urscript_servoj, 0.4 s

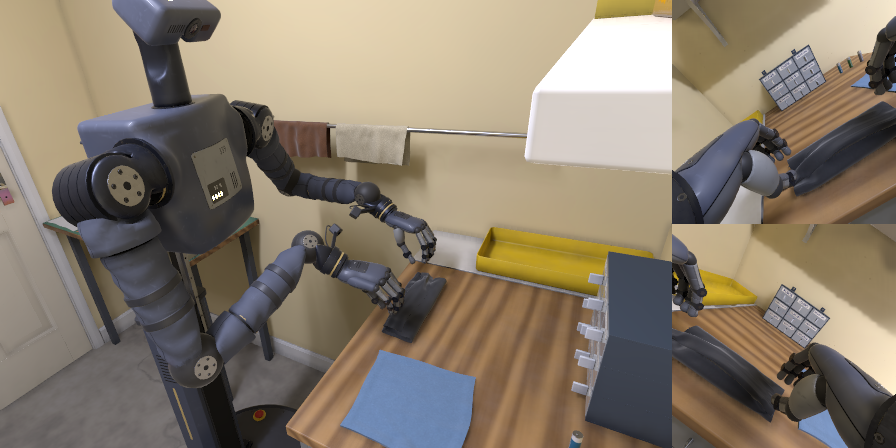R joints 14 4 -62 109 -36 -81 66, 449 62 207, 38 9 -92, 93 -7 37, 21, tips 15 29 124, 21 65 125, 4 65 125, -13 66 122, -27 67 110. L joints -10 44 -7 118 38 -37 11, 487 259 209, 32 -21 -92, -89 25 -37, 22, tips 15 -28 124, 21 -65 125, 4 -65 125, -12 -66 122, -28 -67 109. Torso joints 830. Base. Camera 608 -653 768, -32 84 -44, 95 31 -8
servoj([0.2427, 0.0785, -1.0853, 1.9098, -0.6369, -1.4219, 1.1503]) # right
rq_move(198) # right
set_thumb([0.015, 0.029, 0.124]) # right
set_index([0.021, 0.065, 0.125]) # right
set_middle([0.004, 0.065, 0.125]) # right
set_ring([-0.013, 0.066, 0.122]) # right
set_little([-0.027, 0.067, 0.110]) # right
servoj([-0.1824, 0.7723, -0.1205, 2.0584, 0.6717, -0.6385, 0.1881]) # left
rq_move(197) # left
set_thumb([0.015, -0.028, 0.124]) # left
set_index([0.021, -0.065, 0.125]) # left
set_middle([0.004, -0.065, 0.125]) # left
set_ring([-0.012, -0.066, 0.122]) # left
set_little([-0.028, -0.067, 0.109]) # left
set_torso([0.830])
set_base([0.000, 0.000, 0.0000])

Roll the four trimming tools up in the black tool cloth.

servoj([0.2912, 0.2441, -1.0559, 1.9810, -0.4643, -1.2531, 1.0463]) # right
rq_move(188) # right
set_thumb([0.015, 0.026, 0.124]) # right
set_index([0.021, 0.067, 0.125]) # right
set_middle([0.004, 0.067, 0.125]) # right
set_ring([-0.013, 0.068, 0.122]) # right
set_little([-0.027, 0.070, 0.110]) # right
servoj([-0.0782, 0.7899, -0.1674, 2.0374, 0.7007, -0.7622, 0.2051]) # left
rq_move(192) # left
set_index([0.021, -0.066, 0.125]) # left
set_middle([0.004, -0.066, 0.125]) # left
set_little([-0.028, -0.068, 0.109]) # left
set_base([0.000, 0.000, -0.0004])
